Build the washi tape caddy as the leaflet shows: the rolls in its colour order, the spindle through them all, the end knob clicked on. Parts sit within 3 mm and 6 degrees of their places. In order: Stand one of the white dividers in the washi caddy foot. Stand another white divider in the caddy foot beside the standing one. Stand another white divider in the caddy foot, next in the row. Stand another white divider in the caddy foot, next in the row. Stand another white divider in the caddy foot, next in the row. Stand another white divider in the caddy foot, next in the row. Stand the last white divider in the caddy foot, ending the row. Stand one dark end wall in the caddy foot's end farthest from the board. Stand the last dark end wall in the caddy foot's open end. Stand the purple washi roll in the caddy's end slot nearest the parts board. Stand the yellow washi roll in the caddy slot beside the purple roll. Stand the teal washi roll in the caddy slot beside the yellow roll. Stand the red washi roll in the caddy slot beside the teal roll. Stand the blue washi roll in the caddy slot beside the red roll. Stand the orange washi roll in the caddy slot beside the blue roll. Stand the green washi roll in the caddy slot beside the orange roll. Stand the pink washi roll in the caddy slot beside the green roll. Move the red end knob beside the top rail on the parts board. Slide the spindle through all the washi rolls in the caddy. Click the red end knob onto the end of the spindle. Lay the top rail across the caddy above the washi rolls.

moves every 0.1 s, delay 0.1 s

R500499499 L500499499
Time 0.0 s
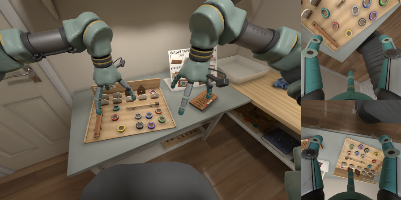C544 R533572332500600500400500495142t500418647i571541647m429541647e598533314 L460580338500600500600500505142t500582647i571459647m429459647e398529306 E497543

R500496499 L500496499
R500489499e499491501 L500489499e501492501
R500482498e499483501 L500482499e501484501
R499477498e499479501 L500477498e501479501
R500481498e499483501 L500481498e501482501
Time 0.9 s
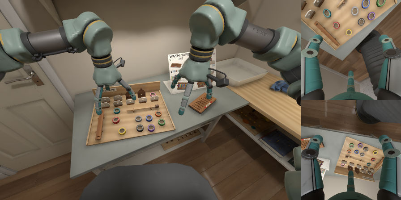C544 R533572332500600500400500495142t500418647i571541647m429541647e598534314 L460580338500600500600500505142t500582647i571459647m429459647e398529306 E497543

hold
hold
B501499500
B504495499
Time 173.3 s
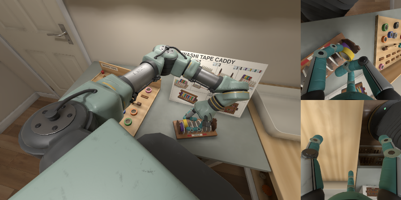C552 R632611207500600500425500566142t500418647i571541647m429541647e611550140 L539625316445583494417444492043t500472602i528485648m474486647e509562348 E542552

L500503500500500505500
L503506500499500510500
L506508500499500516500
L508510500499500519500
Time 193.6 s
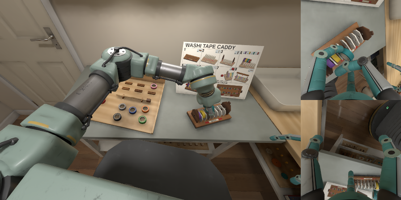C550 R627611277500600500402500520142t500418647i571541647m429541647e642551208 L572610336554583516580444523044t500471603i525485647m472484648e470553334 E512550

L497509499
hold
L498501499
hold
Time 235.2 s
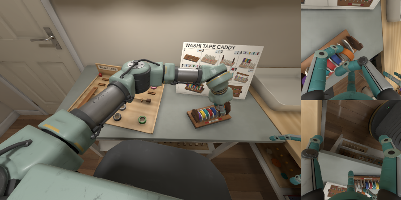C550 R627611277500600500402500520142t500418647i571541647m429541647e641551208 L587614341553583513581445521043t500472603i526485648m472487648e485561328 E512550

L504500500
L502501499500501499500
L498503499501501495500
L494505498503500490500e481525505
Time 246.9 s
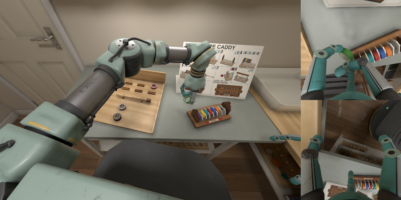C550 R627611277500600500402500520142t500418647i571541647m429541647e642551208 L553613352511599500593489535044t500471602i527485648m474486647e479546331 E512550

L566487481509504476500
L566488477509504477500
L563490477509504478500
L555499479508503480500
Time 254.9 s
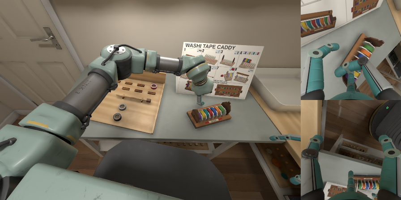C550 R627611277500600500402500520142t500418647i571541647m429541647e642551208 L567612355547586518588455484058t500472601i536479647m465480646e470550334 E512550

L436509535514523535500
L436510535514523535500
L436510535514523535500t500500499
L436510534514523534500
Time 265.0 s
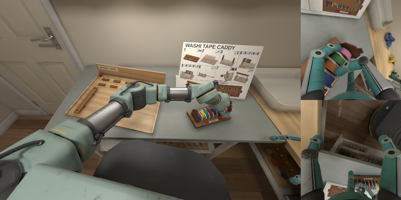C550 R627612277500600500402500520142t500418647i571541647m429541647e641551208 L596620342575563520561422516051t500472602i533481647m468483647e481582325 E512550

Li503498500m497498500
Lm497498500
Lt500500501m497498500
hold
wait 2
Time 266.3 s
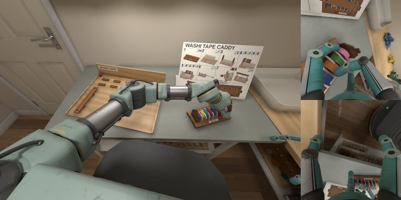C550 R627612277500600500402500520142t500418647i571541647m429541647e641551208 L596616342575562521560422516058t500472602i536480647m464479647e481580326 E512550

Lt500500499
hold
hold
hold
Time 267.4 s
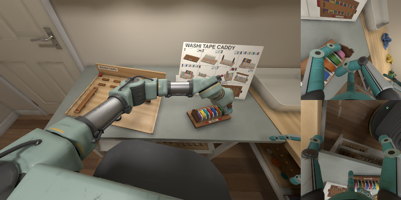C550 R627612277500600500402500520142t500418647i571541647m429541647e641551208 L596612342575563520561422516051t500472602i531482647m468481647e481577327 E512550

Li497502500
Li497501500m503501500
Li497501500m503501500
Lt500500499i497502500m503501500
Li497502500m503502500
Li498501500m503502500
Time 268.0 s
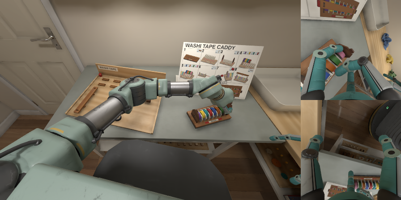C550 R627612277500600500402500520142t500418647i571541647m429541647e641551208 L596612342575563520561422516044t500472602i527485647m472484647e481577327 E512550

hold
L493499501499497501500t500500501
L485499504497492502500
L475499508495486503500
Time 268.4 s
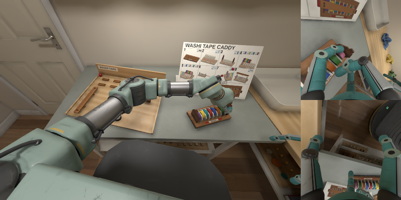C550 R627612277500600500402500520142t500418647i571541647m429541647e641551208 L596612342575563521561422516041t500472602i525486647m475485647e481577327 E512550

L467499511493481504500t500500499
L460499515492476506500
L454500517490472507500e483482511
L447500520489468508500t500500501e483467514
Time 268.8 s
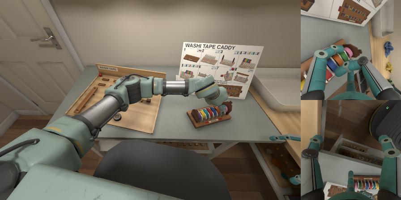C550 R627611277500600500402500520142t500418647i571541647m429541647e641551208 L587613346568568529559426532041t500472602i525486647m475485647e476576329 E512550

L441500522487464509500e483453515
L435500525487461511500e485451513
L433501527486459511500e487460509
L432501528486458511500t500500499
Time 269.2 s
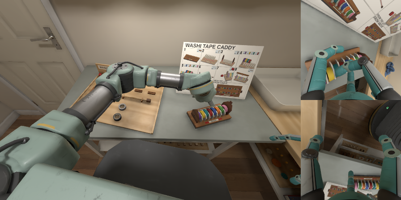C550 R627611277500600500402500520142t500418647i571541647m429541647e642551208 L569613353548578541548438562041t500472603i525486647m475486647e470564334 E512550

L432500528485458511500
L431501527485458511500
L431501526485459509500t500500501
L430501524485459505500t500500501
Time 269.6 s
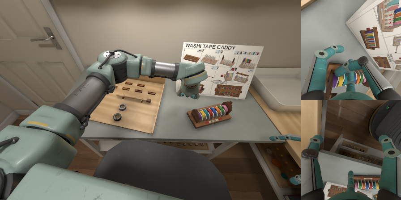C550 R627612277500600500402500520142t500418647i571541647m429541647e642551208 L546615362518589543519454587041t500472602i525486647m475486647e466556336 E512550

L429501521485459500500
L427502518485459495500
L425502516486460492500t500500499
L425502514486460490500
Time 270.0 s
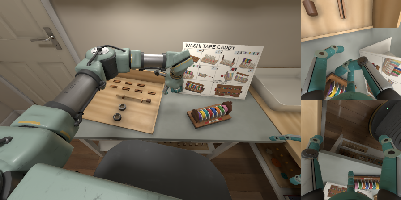C550 R627612277500600500402500520142t500418647i571541647m429541647e641551208 L523616370499595531478470593041t500472603i525486647m475486647e455554337 E512550

L424502513487460489500
L425502513487460489500t500500501
L424502513487459489500t500500501
L424502513487459489500
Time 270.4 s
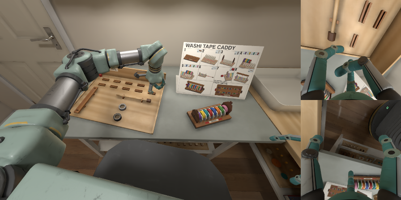C550 R627612277500600500402500520142t500418647i571541647m429541647e642551208 L500617374500599516437488577041t500472602i525486647m475486647e435559337 E512550

L424502513487459488500
L424502514488460488500t500500499
L425502517489460487500
L426503521493460486500
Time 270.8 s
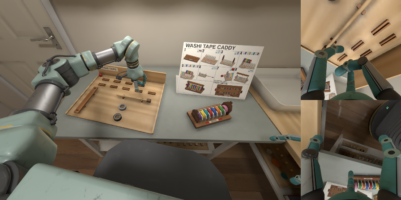C550 R627612277500600500402500520142t500418647i571541647m429541647e642551208 L476618378509600503409507541041t500472602i525486647m475486647e416563332 E512550

L429503527498460485500
L432503533503460485500t500500501
L434502537507460485500
L435503539508459485500
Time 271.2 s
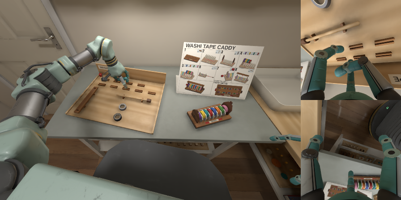C550 R627612277500600500402500520142t500418647i571541647m429541647e642551208 L454619386524597505403524498041t500472602i525486647m475486647e401568324 E512550

L435503539509459485500t500500499
L436503539509459485500
L437503539509460485500
L440503537509461486500t500500501
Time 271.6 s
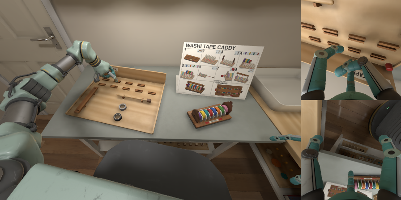C550 R627612277500600500402500520142t500418647i571541647m429541647e642551208 L434620399532591527418541460041t500472602i525486647m475486647e392573317 E512550

L444502534508464487500t500500501
L450502531508467489500
L456502528507471490500
L463505523506475491500t500500499
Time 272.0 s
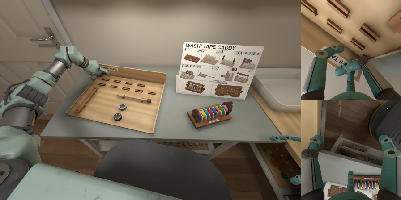C550 R627611277500600500402500520142t500418647i571541647m429541647e642551208 L416621412530583547447556436041t500472603i525486647m475486647e390577314 E512550

L469510519505480493500
L478511513504485495500
L488508507t500500501
Lt500500501
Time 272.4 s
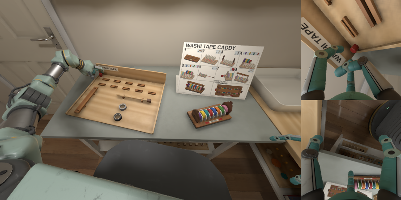C550 R627611277500600500402500520142t500418647i571541647m429541647e642551208 L405624419524578558469563429041t500472602i525486647m475486647e392580314 E512550

hold
hold
Lt500500499
hold
hold
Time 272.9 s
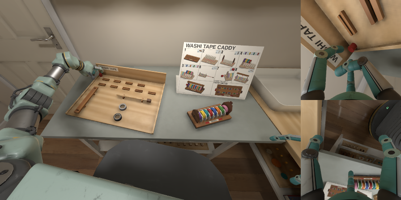C550 R627611277500600500402500520142t500418647i571541647m429541647e642551208 L404625420523577560472564428041t500472602i525486647m475486647e392581314 E512550

Lt500500501
L501498499t500500501
hold
hold
Lt500500499
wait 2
L500506499t500500501
L500513500t500500501
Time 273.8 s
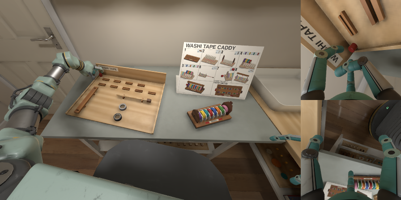C550 R627612277500600500402500520142t500418647i571541647m429541647e642551208 L404625420523577560472564428041t500471602i525486647m475486647e392581314 E512550

L500518500
L500517500
Lt500500499
L500505498
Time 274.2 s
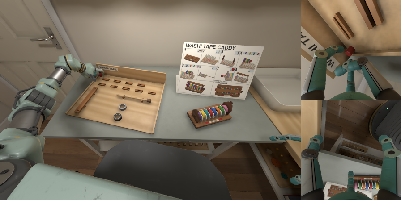C550 R627612277500600500402500520142t500418647i571541647m429541647e642551208 L404630420523577560472564428041t500472603i525486647m475486647e394583314 E512550

hold
Lt500500501
Lt500500501
hold
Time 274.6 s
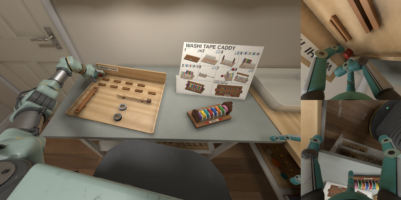C550 R627611277500600500402500520142t500418647i571541647m429541647e642551208 L404631420523577560472564428041t500471602i525486647m475486647e394584314 E512550

L500499499i498502501m502502501
Lt500500499
Li498501501m502502501
Li497501501m503501501
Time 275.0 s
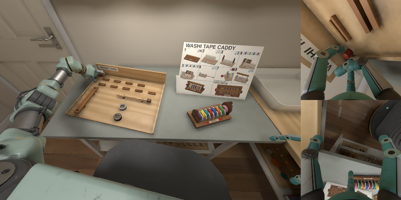C550 R627612277500600500402500520142t500418647i571541647m429541647e642551208 L404631420523577560472564428038t500471602i523487648m477487648e394584314 E512550

Lm503501501
Lt500500501i497501501
Li498502501m503501501
Li498502500
Lt500500499i497502500
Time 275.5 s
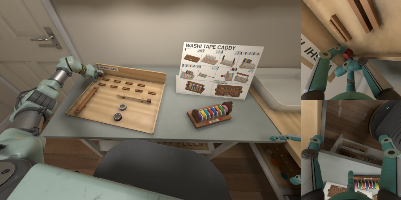C550 R627611277500600500402500520142t500418647i571541647m429541647e642551208 L404631420523577560472564428035t500471603i520488649m479488649e394584314 E512550

Li496502500
Li496502500m503501501
Lt500500501i496502499m503501500
Li495503499
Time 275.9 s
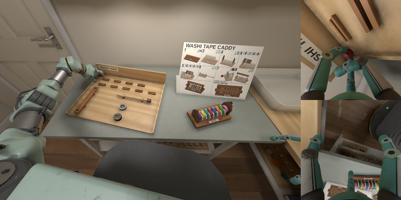C550 R627612277500600500402500520142t500418647i571541647m429541647e642551208 L404631420523577560472564429032t500471602i517490649m479488650e394584314 E512550

Li495503498
Li495502498
Lt500500499i495502498
hold
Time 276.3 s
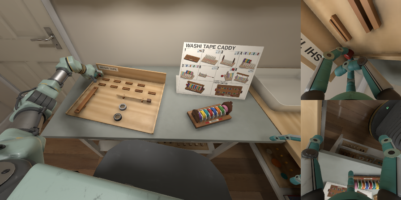C550 R627612277500600500402500520142t500418647i571541647m429541647e642551208 L404631420523577560472564429030t500471603i514493648m479488651e394584314 E512550

Li497501499
Li497500499m504502499
Lt500500501
L500499499i497499500
L500497499
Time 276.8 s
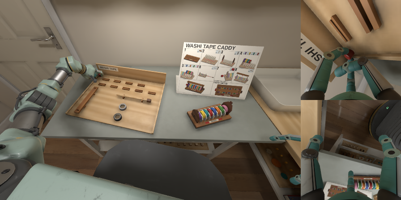C550 R627612277500600500402500520142t500418647i571541647m429541647e642551208 L404631420523577560472564429030t500471602i513493648m478488651e394584314 E512550

Lt500500499
L500497499500500499500
Li497501499
Lt500500501
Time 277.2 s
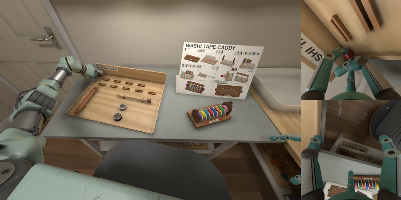C550 R627612277500600500402500520142t500418647i571541647m429541647e642551208 L404631420523577560472564428030t500471602i513492649m478489651e394583314 E512550

L499498499
hold
Li497500499
Lt500500499i494503497m507502498
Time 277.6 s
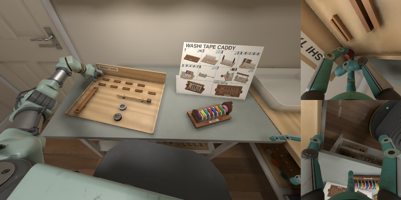C550 R627611277500600500402500520142t500418647i571541647m429541647e642551208 L404631420523577560473564428029t500471603i514493649m479489651e394583314 E512550

Li493502497
hold
Li492500497
Li492499497
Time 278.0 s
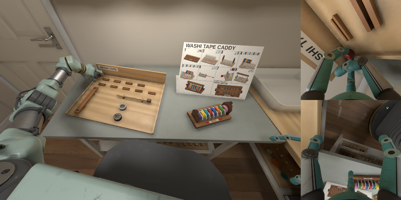C550 R627612277500600500402500520142t500418647i571541647m429541647e642551208 L404630420523577560473564428028t500471602i513494648m479489650e394583314 E512550

hold
hold
hold
hold
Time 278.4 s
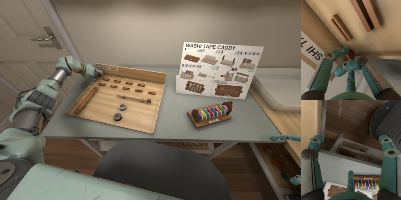C550 R627612277500600500402500520142t500418647i571541647m429541647e642551208 L404630420523577560473564428028t500471602i513493648m479489650e394583314 E512550

hold
L501488496500501500500
L503479490500503500500e491497495
L510477474500508500500
L519483457500514500500
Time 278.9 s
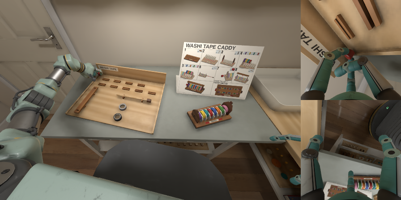C550 R627611277500600500402500520142t500418647i571541647m429541647e642551208 L405627419524577560472564429028t500471602i512493648m479489651e392583313 E512550

L524490443500518500500
L528495436500521500500
L530497433500522500500
L530499434499522500500
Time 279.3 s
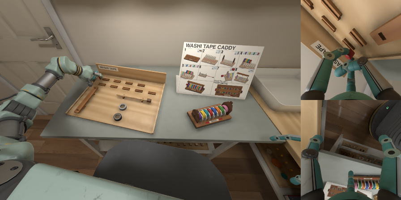C550 R627611277500600500402500520142t500418647i571541647m429541647e642551208 L413624402534577554458564436028t500471602i512493648m479489651e381583302 E512550

L526505442499520500500
L521511453499516499500
L513510470499511499500
L507506484
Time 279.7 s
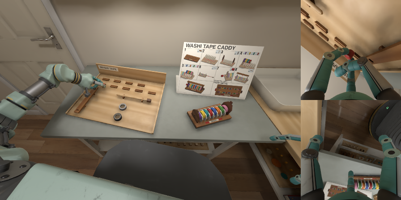C550 R627611277500600500402500520142t500418647i571541647m429541647e642551208 L421626385544577546446564445028t500471602i512493648m479489651e372582291 E512550

hold
hold
hold
hold
hold
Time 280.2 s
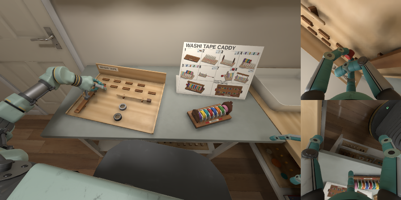C550 R627611277500600500402500520142t500418647i571541647m429541647e642551208 L422627382546577544444564447028t500471602i512493648m479489651e371582289 E512550

hold
L499499499
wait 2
L500506499503500501500
L501513499504499502500
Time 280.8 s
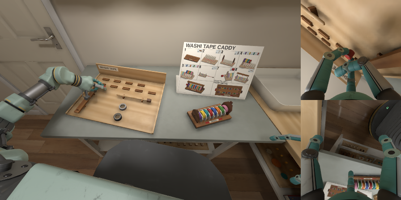C550 R627611277500600500402500520142t500418647i571541647m429541647e642551208 L422627382546577544444564447028t500471602i512493648m479489651e371582289 E512550

L501513499504499501500
hold
hold
L500499499501500500500
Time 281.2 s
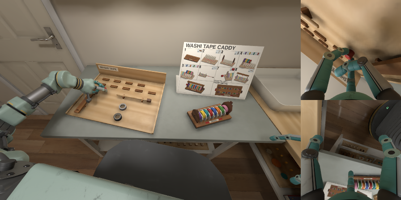C550 R627611277500600500402500520142t500418647i571541647m429541647e642551208 L422631382545576547444565449028t500471602i512493648m479489651e371584288 E512550

hold
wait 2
Li503499500m497498500
hold
Li503498500
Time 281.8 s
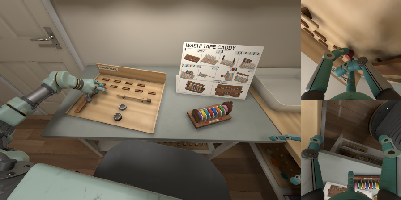C550 R627611277500600500402500520142t500418647i571541647m429541647e642551208 L422631382545576548444565449030t500471602i513493648m477488651e371584288 E512550

Li502498500m497498500
Li502498499m498498499
Lt500500501i502498500
Li503498500m498498500
Li503499499m498498499
Li503499500
